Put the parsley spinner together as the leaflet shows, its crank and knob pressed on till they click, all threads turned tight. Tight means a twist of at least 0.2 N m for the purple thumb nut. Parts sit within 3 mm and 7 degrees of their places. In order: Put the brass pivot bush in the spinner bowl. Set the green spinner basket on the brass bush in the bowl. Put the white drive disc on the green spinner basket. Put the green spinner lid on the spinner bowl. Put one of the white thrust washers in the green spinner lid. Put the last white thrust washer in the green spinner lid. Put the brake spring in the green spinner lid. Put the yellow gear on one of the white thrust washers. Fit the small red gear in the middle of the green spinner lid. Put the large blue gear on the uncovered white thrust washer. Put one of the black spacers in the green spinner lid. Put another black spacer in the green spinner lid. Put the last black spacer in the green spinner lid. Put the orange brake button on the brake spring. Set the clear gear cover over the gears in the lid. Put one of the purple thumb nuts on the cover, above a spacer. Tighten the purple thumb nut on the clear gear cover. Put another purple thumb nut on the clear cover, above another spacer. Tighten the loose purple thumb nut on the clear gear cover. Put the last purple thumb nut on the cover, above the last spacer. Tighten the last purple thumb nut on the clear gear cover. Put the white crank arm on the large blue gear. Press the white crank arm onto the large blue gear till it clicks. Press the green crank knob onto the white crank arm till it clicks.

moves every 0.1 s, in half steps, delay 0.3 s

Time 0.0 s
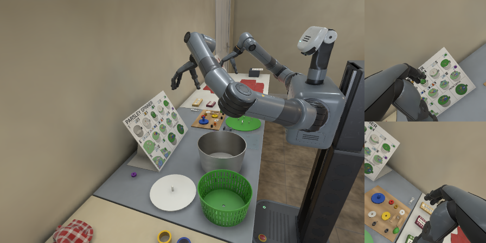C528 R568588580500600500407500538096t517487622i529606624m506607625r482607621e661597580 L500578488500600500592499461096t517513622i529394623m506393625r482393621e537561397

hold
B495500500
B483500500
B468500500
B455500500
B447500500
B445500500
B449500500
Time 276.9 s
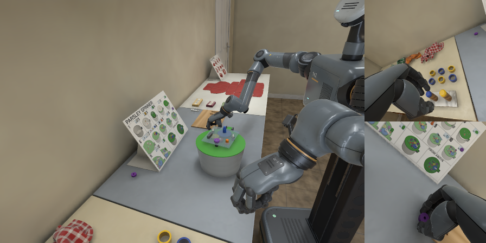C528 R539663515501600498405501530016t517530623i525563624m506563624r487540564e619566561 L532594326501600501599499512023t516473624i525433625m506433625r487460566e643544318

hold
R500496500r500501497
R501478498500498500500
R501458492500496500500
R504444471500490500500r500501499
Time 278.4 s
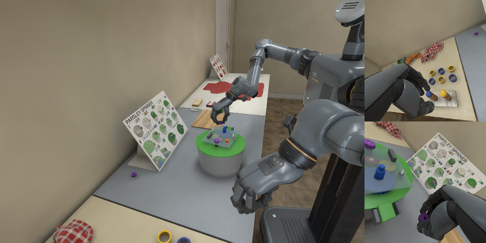C528 R543630487501600499400501494016t517530623i525563624m506563624r487542557e618552559 L532594326501600501599499512023t516473624i525433625m506433625r487460566e643544318

R513436421500470500500
R514462412500468500500
R513492410500466500500
R513520416499468497500
R509534430498474499500e455512463
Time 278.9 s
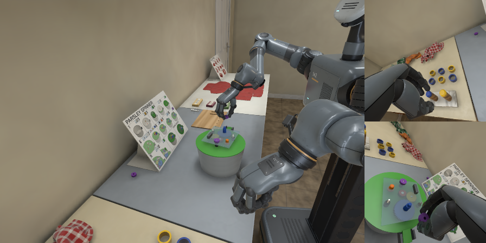C528 R547611465501600499406500467016t517530623i525563624m506563624r487542557e613542554 L532594326501600501599499512023t516473624i525433625m506433625r487460566e643544318

R509534445499480502500e463514469 L500500500
R508526462499486502500
R504514480498492499500
hold
hold
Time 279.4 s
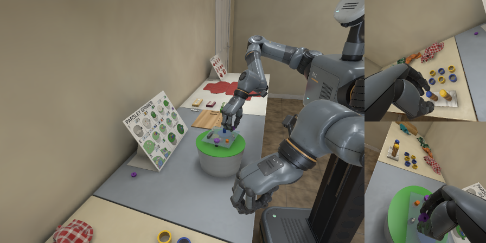C528 R549617447501600499416501446016t517530623i525563624m506563624r487542557e600544543 L532594326501600501599499512023t516473624i525433625m506433625r487460566e643544318

hold
R502506501
R502512501
R502514501
R500512500
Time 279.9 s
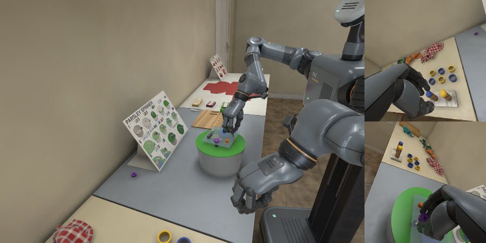C528 R550618444502600499418501443016t517530623i525563624m506563624r487542557e598545542 L532594326501600501599499512023t516473624i525433625m506433625r487460566e643544318

R500510500
R500508500
hold
hold
hold
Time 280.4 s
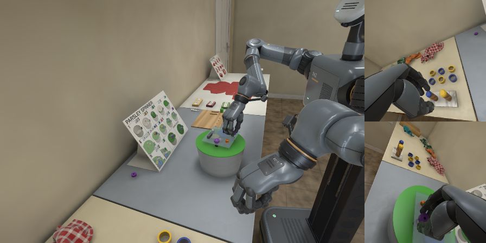C528 R550621445502600499418501443016t517530623i525563624m506563624r487542557e598548542 L532594326501600501599499512023t516473624i525433625m506433625r487460566e643544318

R500504500
R500506500
R500508500502502501500
R500508500501504503500
R500504500499522502500
R499502502500548500500
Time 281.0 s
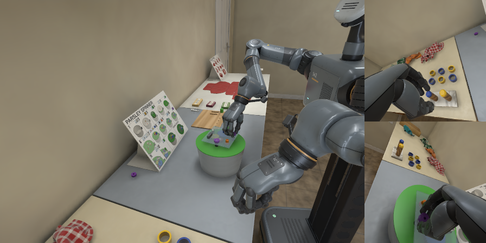C528 R550623444502600499418501443016t517530623i525563624m506563624r487542557e597548542 L532594326501600501599499512023t516473624i525433625m506433625r487460566e643544318

R500502500501572498500e470510465
R498502499500588500500
R498500499500598500500e453510427
R498500499500598500500
R498500499502582501500
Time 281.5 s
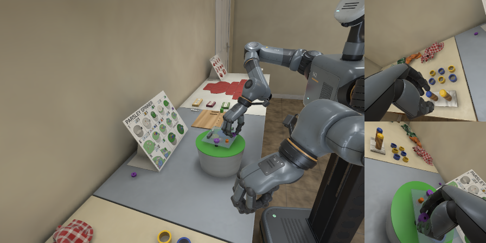C528 R550624445501600499406501465016t517530623i525563624m506563624r487542557e594551538 L532594326501600501599499512023t516473624i525433625m506433625r487460566e643544318

R500500500503564499500t501514496i500493498m500494498e476508446
R500500500503536499500t500505499i500498499m500498499
Rt500499500i500501500m500501500
R501500503500502500500t501499500i500501500m500501500
Rt501498500i500502500m500501500
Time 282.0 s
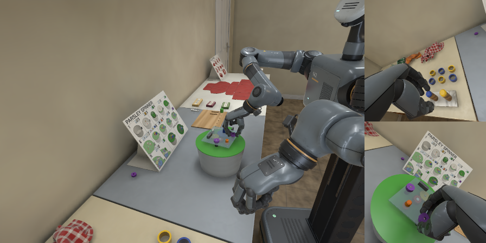C528 R549624444501600499413501549016t516530623i525563624m506563624r487542557e584555521 L532594326501600501599499512023t516473624i525433625m506433625r487460566e643544318

Rt501498500i500502500m500502500
Rt500496500i500505500m500504500r500499502
Rm500504500r500499505
R500500500t500498500m500503500r500499505
Rm500502500r500499506
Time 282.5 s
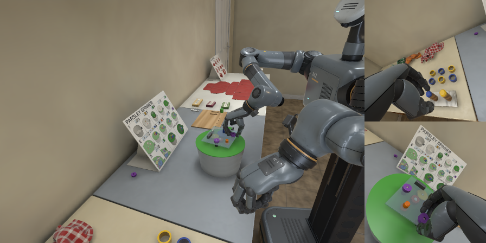C528 R549624445501600499416501554022t516527624i525565624m506565624r487542557e583555519 L532594326501600501599499512023t516473624i525433625m506433625r487460566e643544318

Rr500499505
hold
Rr500500502
hold
hold
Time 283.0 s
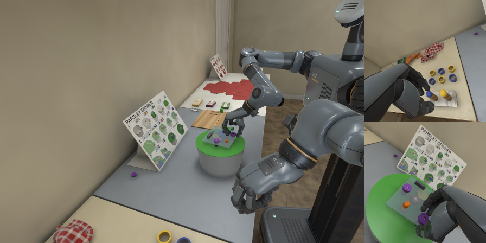C528 R549624445501600499416501554029t516524623i526570624m506570624r487540564e583555519 L532594326501600501599499512023t516473624i525433625m506433625r487460566e643544318

R499500502500474500500
R499500502500446500500
R498500504500422500500e531486568
R500500504498406499500
R501498503498398499500e550486581
R502498501500398500500
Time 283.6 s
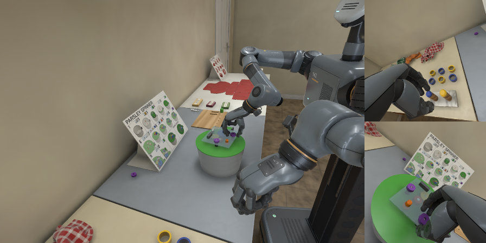C528 R549624444501600500407501536030t516524624i526570624m506570624r487540566e585554524 L532594326501600501599499512023t516473624i525433625m506433625r487460566e643544318

R500498500499402502500e541476546
R500500500498412499500
R500498500498422499500
R500496500498432499500
R499498502498442499500
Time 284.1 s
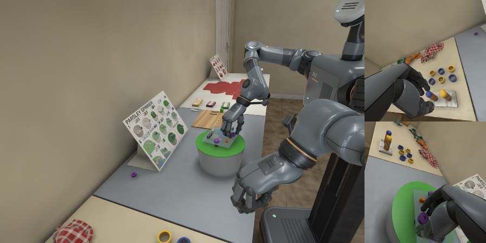C528 R550624445501600500414501449030t516524624i526570624m506570624r487540566e596550541 L532594326501600501599499512023t516473624i525433625m506433625r487460566e643544318

R497498501500450500500
R498498499500454500500
R500498500500454500500
R502500501500448500500
R502500501500438500500
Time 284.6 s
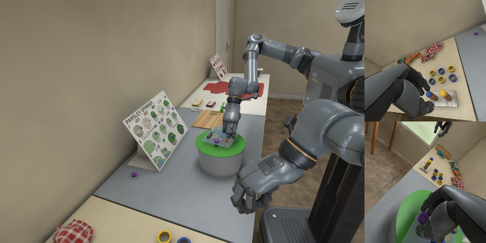C528 R549624445501600500459500409030t516524624i526570624m506570624r487540566e598541540 L532594326501600501599499512023t516473624i525433625m506433625r487460566e643544318

R502500501501428498500
R500500500501418498500e464550462
R500500500500406500500
R500498500500398500500e455538428
R500500500503398499500
